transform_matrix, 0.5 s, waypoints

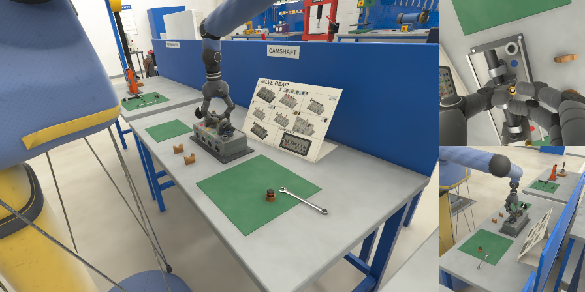R 608 19 152, 0 -1 -100, -88 48 0, 1, tips 0 -14 159, 15 14 161, -15 5 157. Camera -11 -726 539, 56 68 -47, 74 -67 -10
matrix: -0.483 -0.876 0.002 0.608 -0.876 0.483 -0.005 0.019 0.003 -0.005 -1.000 0.152; gripper: 0.001; thumb: 0.000 -0.014 0.159; index: 0.015 0.014 0.161; middle: -0.015 0.005 0.157

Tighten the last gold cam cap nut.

matrix: -0.996 -0.088 0.002 0.611 -0.088 0.996 0.000 0.013 -0.002 0.000 -1.000 0.151; gripper: 0.000; thumb: 0.000 -0.009 0.155; index: 0.015 0.003 0.156; middle: -0.015 0.005 0.158
